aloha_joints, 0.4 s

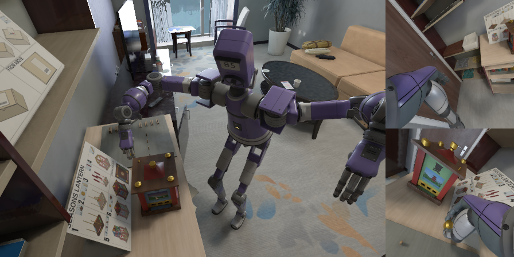R joints 119 73 -99 91 111 -54 -38, 518 -340 112, -3 -3 -100, 67 74 -4, 18, tips 16 32 124, 24 63 125, 6 66 125, -10 42 56. L joints 92 121 -38 106 115 -78 -4, 300 500 368, 0 0 -100, -100 0 0, 96, tips 15 12 123, 21 -106 124, 4 -106 125, -13 -107 122. Torso joints 424. Base. Camera 860 422 893, -57 -53 -63, -66 75 -4
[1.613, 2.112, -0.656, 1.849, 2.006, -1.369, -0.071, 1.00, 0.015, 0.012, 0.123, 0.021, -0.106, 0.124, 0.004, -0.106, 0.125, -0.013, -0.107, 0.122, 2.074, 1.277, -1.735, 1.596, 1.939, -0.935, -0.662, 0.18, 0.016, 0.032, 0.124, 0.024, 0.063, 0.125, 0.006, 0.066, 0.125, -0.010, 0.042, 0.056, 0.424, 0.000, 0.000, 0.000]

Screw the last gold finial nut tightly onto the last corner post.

[1.612, 2.112, -0.646, 1.844, 2.010, -1.375, -0.072, 1.00, 0.015, 0.012, 0.123, 0.021, -0.106, 0.124, 0.004, -0.106, 0.125, -0.013, -0.107, 0.122, 2.243, 1.152, -1.706, 1.577, 1.981, -1.107, -0.597, 0.03, 0.016, 0.044, 0.120, 0.023, 0.057, 0.123, 0.006, 0.059, 0.122, -0.010, 0.043, 0.055, 0.422, 0.000, 0.000, 0.000]
